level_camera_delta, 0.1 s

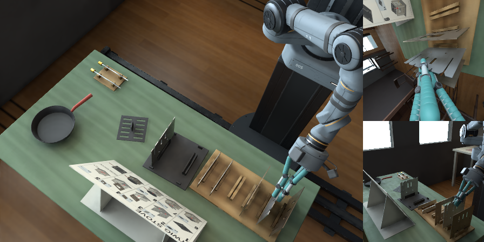R 343 1030 309, -41 72 -56, -6 59 81, 7. Base. Camera 1960, 3 87 49, 100 -3 0

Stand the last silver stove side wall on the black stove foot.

R500462500500500500493 B500500500
